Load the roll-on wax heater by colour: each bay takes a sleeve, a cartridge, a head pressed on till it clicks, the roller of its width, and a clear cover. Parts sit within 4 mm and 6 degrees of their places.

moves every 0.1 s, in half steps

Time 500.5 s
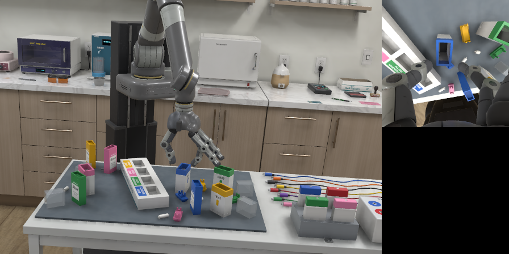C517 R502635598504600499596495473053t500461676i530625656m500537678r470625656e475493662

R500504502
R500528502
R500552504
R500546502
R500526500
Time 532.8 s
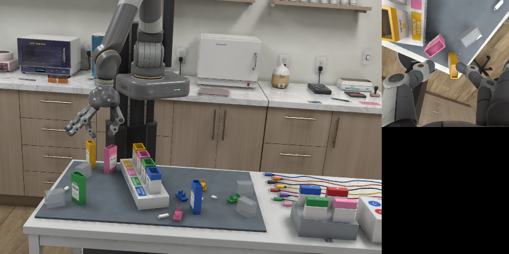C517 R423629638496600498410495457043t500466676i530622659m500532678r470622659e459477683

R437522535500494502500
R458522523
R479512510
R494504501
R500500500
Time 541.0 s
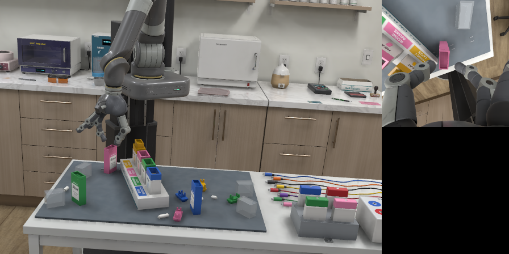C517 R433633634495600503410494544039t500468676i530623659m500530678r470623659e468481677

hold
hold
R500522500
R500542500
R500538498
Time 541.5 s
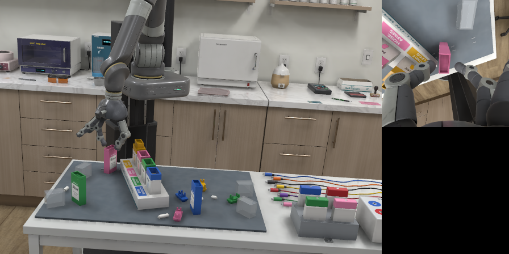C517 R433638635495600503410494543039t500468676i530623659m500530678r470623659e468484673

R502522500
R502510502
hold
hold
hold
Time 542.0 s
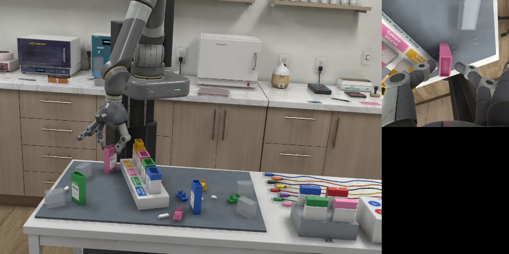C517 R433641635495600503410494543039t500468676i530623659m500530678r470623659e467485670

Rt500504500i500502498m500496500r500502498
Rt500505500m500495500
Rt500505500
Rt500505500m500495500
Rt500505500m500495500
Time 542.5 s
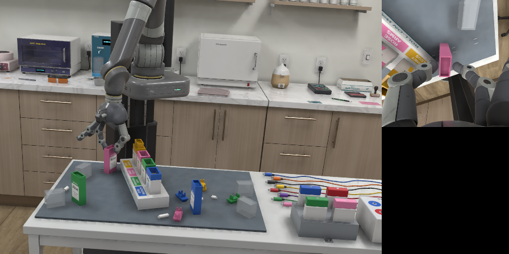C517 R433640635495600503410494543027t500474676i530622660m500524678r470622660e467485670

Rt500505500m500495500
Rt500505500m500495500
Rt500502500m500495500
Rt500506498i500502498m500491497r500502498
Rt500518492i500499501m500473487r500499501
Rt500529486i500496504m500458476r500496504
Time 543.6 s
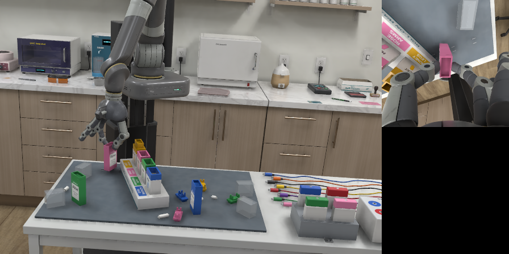C517 R433637635495600503410494543017t500479675i530609669m500519677r470610669e467484673

R502438500i500497502r500497502
R508422497500496500500i500496502r500496502
R517414491500488500500i500499501r500499501
R532416483502478502500i500498501r500498501
R549426472502468502500i500496502r500496502
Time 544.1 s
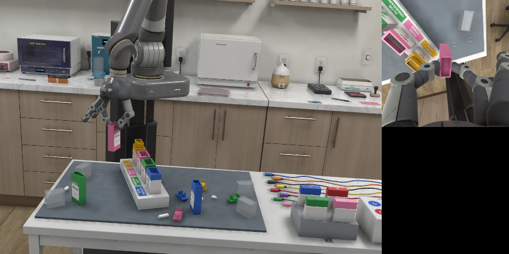C517 R438615632494600501405494532017t500479675i530606671m500519677r470606671e469474691

R563440465502458500500i500498501r500498501
R572450460502454500500i500497501r500497501
R574460458500452500500i500497502r500497502
R574472460500452500500
R573492462500452500500i500496502r500496502
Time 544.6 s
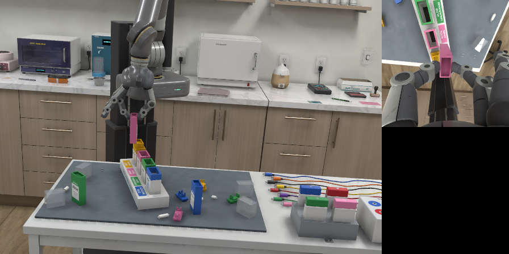C517 R458604620493600499401493487017t500479675i530601674m500519677r470601674e471472698

R569512462500454500500i500499500r500499500
R546530474500470500500
R519540490500488500500i500499500r500499500
R502528498i500497501r500497501
hold
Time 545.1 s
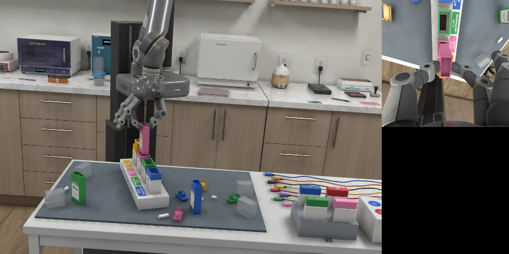C517 R466611616492600498405492469017t500479675i530598675m500519677r470598675e476476690

Ri500496501r500496501
hold
R500500500
R500510500498500500500
R500522500
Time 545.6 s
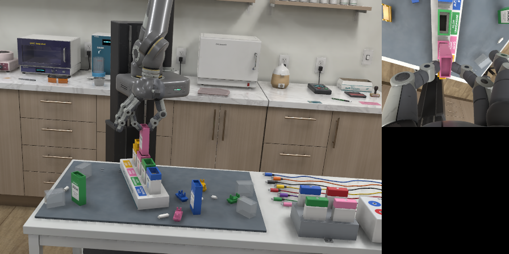C517 R466613616493600497405492469017t500479675i530594676m500519677r470594676e476476690

R500534500
R500546500
R500564502
R500576502
R500576502
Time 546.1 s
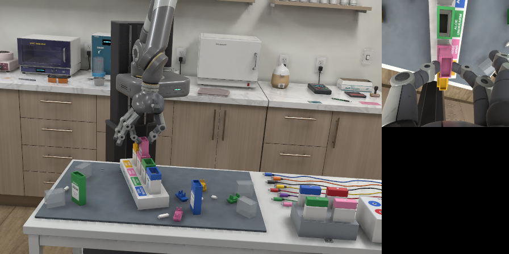C517 R466626615493600497405492469017t500480674i530594676m500519677r470594676e480481681

R500566504
R500550504
R500536502
R500522502
hold
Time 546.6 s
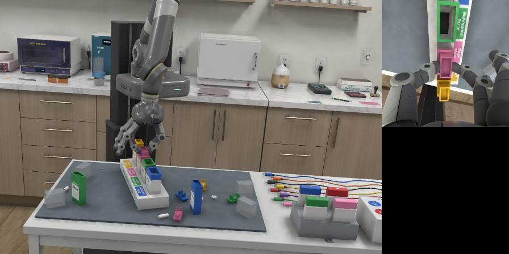C517 R466634616493600496405492469016t500480674i530594676m500519677r470594676e481485675

hold
R500510502t500515494m500475490
R500502502t500500501m500499500
R500500502t500498500m500501500
R500500502t500497500m500502500
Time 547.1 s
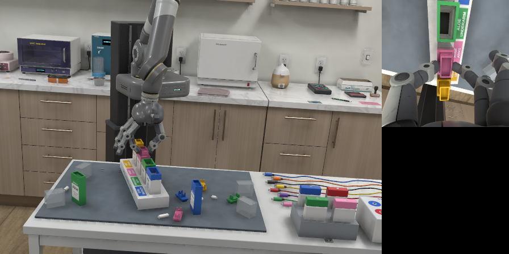C517 R466633616493600497405492469021t500478675i530594676m500522678r470594676e481485676

R500498500t500497499m500502499
R500494500t500493500i500509496m500507500r500509496
R498478500t500492500i500519490m500507500r500519490
R496460498500498500500t500493501i500518490m500506501r500518490
R483446483500494500500i500516490r500516490
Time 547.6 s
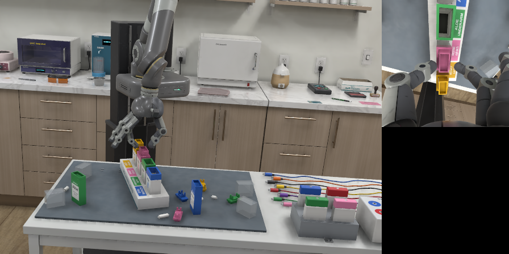C517 R465627615493600497406492468036t500470675i530611667m500529678r470611667e480482679

R467444467500490500500t500498501i500513490r500513490
R446462447500486500500i500511492r500511492
R434486432502484498500i500507494r500507494
R430506428502482498500i500504497r500504497
R430518428500480500500
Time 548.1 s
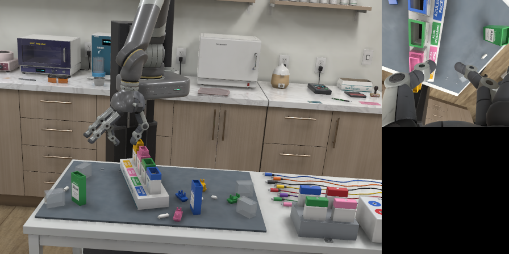C517 R449621599494600497412493454038t500468676i530624657m500530678r470624657e472484673

R430522430500480500500i500501499
R430522430500480500500
R428522430498482500500
R430522430498482500500i500503497
R430522430498480500500
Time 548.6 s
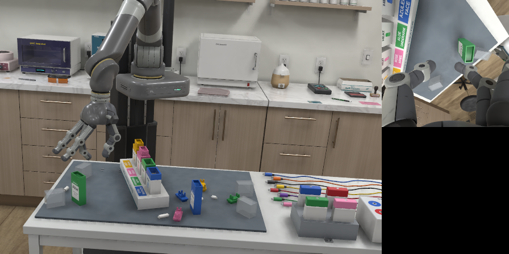C517 R429627579495600497422494438038t500468676i530622660m500530678r470625657e461497656

R433524434498482500500
R446526447498486500500
R465524465498490500500
R485514483
R496504496
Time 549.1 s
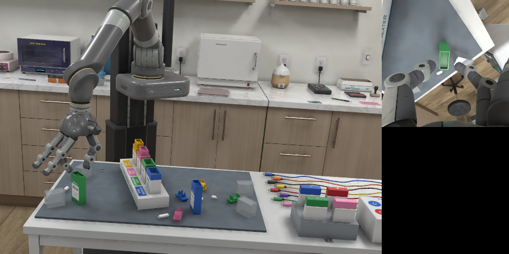C517 R419633569496600496429494430038t500468676i530622659m500530678r470625657e452508647

hold
hold
R502520500
R502540500
R500540502
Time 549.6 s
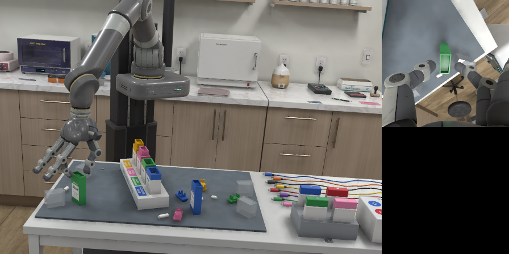C517 R419639569496600496429494430038t500468676i530622659m500530678r470625657e452510646

R500524500500502500500
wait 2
R500500500
hold
Rt500504500i500502498m500496500
Rt500505500m500495500
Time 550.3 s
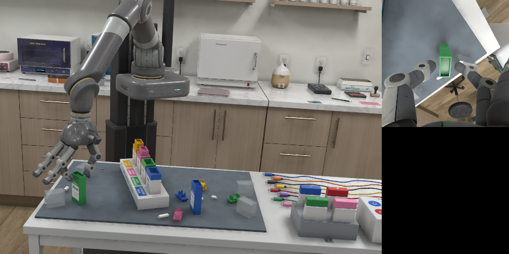C517 R419641569496600496428494431037t500469676i530622659m500529678r470625657e452512645

Rm500495500
Rt500505500m500495500
Rt500504500m500495500
Rt500504500m500495500
Rt500504500m500495500
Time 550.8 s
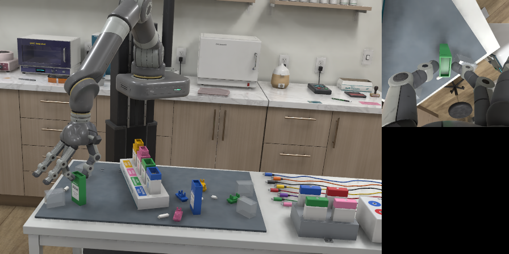C517 R419640569496600496428494431022t500475676i530621660m500521678r470625657e452512645

Rt500504500m500495500
Rt500505498m500491497
Rt500517493i500499500m500473487r500496503
Rt500528487i500496503m500458476r500493506
Rt500531485i500493505m500455473r500492507
R500496500t500531485i500494504m500455473r500492506
R500488500i500496503r500492506
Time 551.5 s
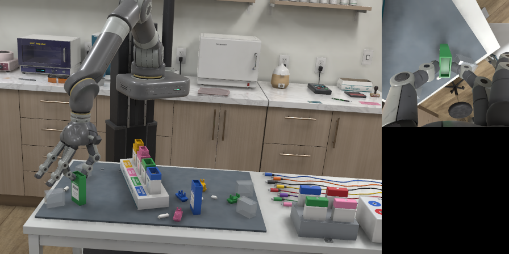C517 R419640569496600496428494431017t500478675i530610669m500518677r470617664e452512645

R504476502r500492506
R521464512500504500500i500501499r500492505
R542454524500510500500
R561448533500514500500
R575448538500518500500r500495503
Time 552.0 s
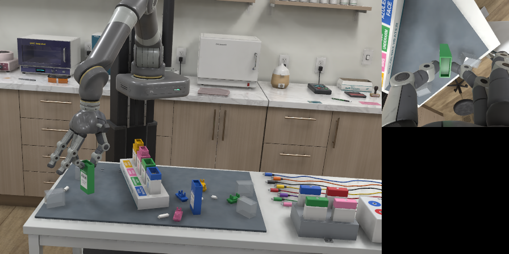C517 R427630573496600495424494436017t500478675i530604673m500518677r470605671e458503651

R581448543502520502500r500494503
R583448543502520502500
R581448543502520500500
R581448543502518500500i500505497r500496502
R581450543500518500500
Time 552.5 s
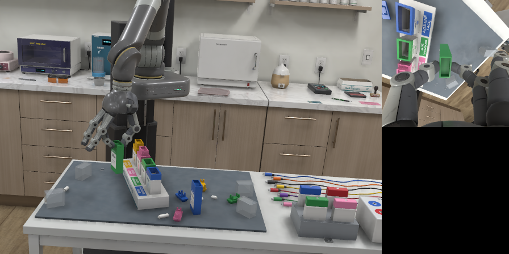C517 R449616585494600496413493451017t500478675i530603673m500518677r470599674e472489666

R583452543502520500500e529466557
R584458545502520500500
R581470543502518500500
R560500531502514500500
R535524517502508500500
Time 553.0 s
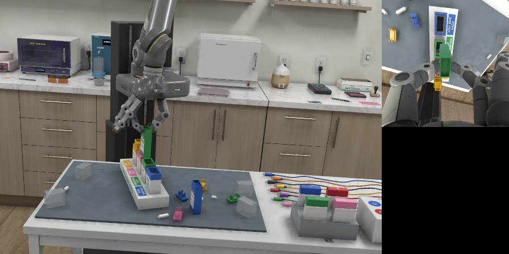C517 R471608596493600497406492467017t500478675i530608670m500518677r470597676e480483679

R514522505502504500500
R504508500
hold
hold
R498510500500500498500
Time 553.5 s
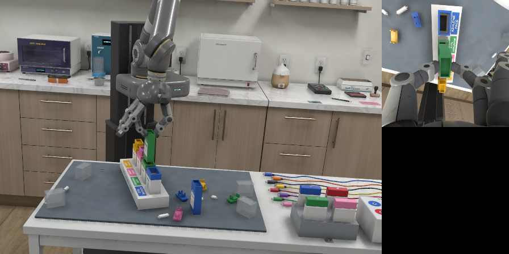C517 R473611597493600498405492469017t500478675i530608670m500518677r470597676e482483678

R496522500500500496500
R498536500
R500546500
R502564502
R500576502
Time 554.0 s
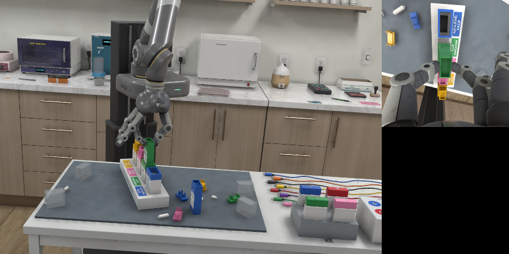C517 R472619597495600498405494469017t500479675i530608670m500519677r470597676e483487673

R500576502
R500568502
R500552504
R500538504
R500524502
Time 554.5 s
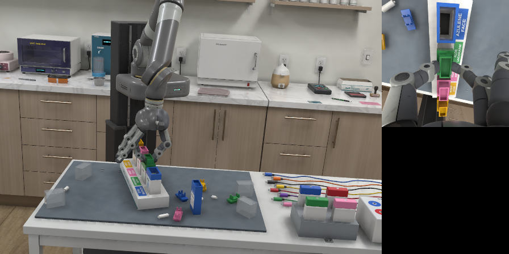C517 R472634597494600498405494469016t500479675i530608670m500519677r470597676e484493666

hold
hold
R500508502t500516494m500475489r500499500
R500502502t500499500m500499500r500499500
R500500502t500498500m500501500r500501500
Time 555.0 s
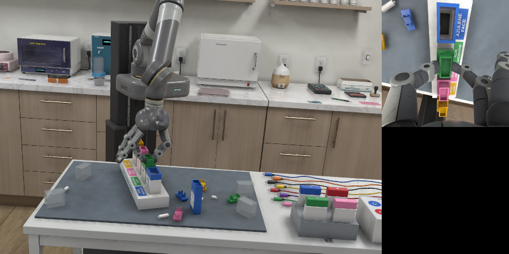C517 R472633597494600498405494469018t500478675i530608670m500520677r470595676e484493666

R500500502t500497500m500502500r500501500
R500498502t500497500m500502500
R500494500t500493500i500505497m500508500r500508496
R500478500t500492500i500510492m500509500r500516491
R504462496t500494501i500510492m500507501r500520487
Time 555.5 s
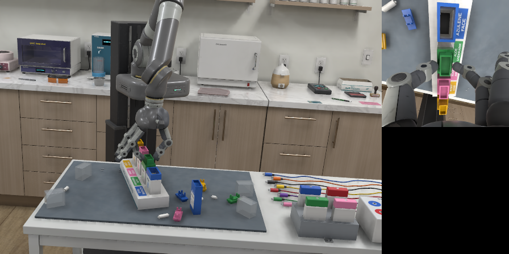C517 R472631597495600498405494469032t500471675i530610669m500527678r470604672e484492667

R517448487i500508494r500517488
R536444475500502500500r500513490
R556466459500504500500i500513489r500508493
R571490446500504500500i500509492r500505496
R577510442502504500500i500505496
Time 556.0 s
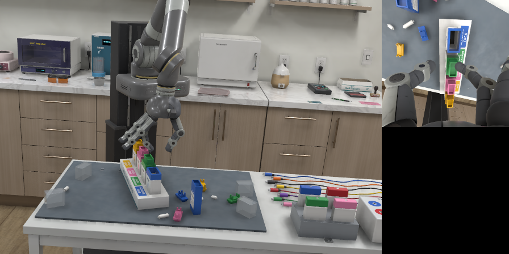C517 R484621588495600498404494471039t500468676i530621660m500530679r470621660e489493669

R577522444500504500500i500504496r500505496
R575528444500506500500
R575528444i500502498r500502498
R577528444498504500500i500501499
R573528448498504500500
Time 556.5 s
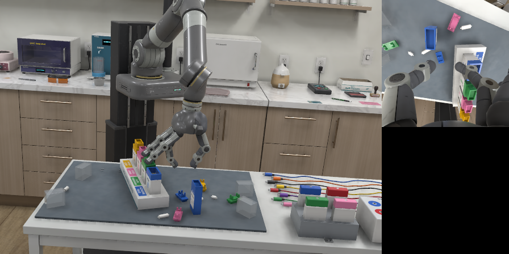C517 R505628572494600499403494476039t500468676i530625657m500530679r470625657e500509658

R556528459498504498500
R536526473
R515514487
R504504496
hold
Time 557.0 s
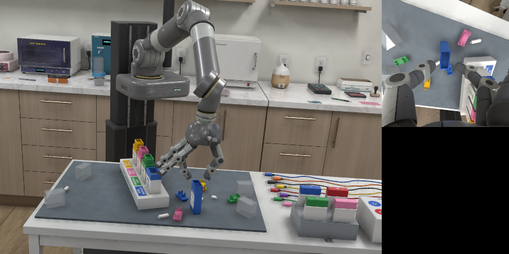C517 R514633565494600499403494477039t500468676i530624657m500530679r470625657e503519653

R498500500
hold
hold
R498522500
R498542500
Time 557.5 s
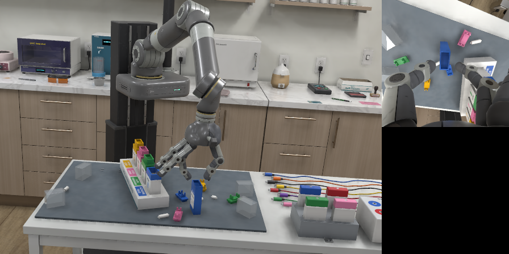C517 R514634565495600499403494477039t500468676i530624657m500530679r470625657e503520653

R498540500
R500522500
R500508500
hold
R500500500
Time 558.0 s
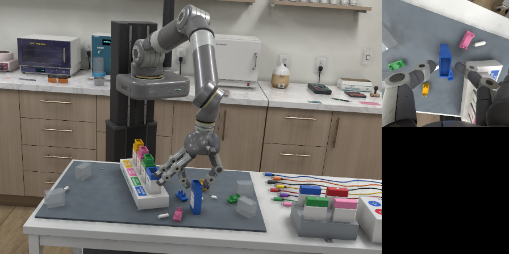C517 R514640565494600499403494477039t500468676i530624657m500530679r470625657e504523651

hold
Rt500504500m500495500
Rt500505500m500494500
Rt500505500m500494499
Rt500505500m500494499
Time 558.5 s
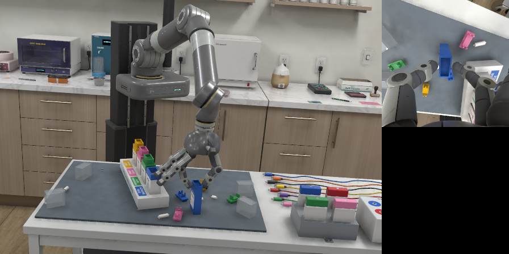C517 R514641565494600499403494477029t500472676i530624657m500525678r470625657e504523651

Rt500505500m500494500
Rt500505500
Rt500505500m500495500
Rt500501500m500499500
Rt500511496i500497503m500481492r500496503
Rt500523490i500493506m500464482r500493506
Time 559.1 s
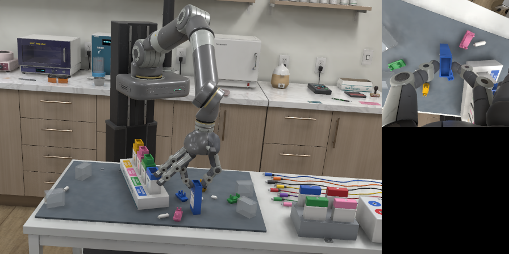C517 R514640565494600499403494477021t500476676i530624657m500521679r470625657e504523651

R500498500t500531484m500453471r500493506
R500488500t500531484i500492506m500455473r500492506
R498476500t500531485i500492506m500455473r500492506
R496456502i500492506r500492506
R492436503i500492505r500492505
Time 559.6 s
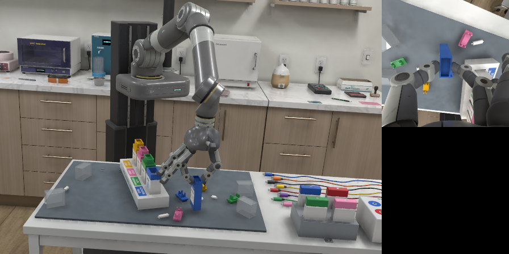C517 R513635565495600499403494477017t500478675i530613667m500518677r470612667e503520653

R475422508500498502500i500492505r500492505
R459418515500496500500i500492505r500492505
R444426521502496500500i500492505r500492505
R430434524502496500500i500492504r500493504
R424446526502494500500
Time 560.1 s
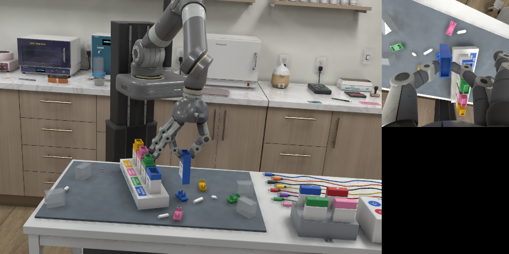C517 R501615570495600498403494475017t500478675i530601674m500518677r470601674e496504660

R419452527502494500500
R415462529502494500500i500496501r500498501
R417476529500494500500
R440504521
R467526511502498502500
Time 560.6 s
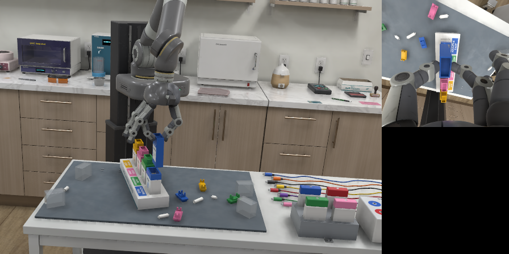C517 R480607578495600498405495470017t500478675i530594676m500518677r470598675e486493667

R490524503
hold
R500498502
hold
hold
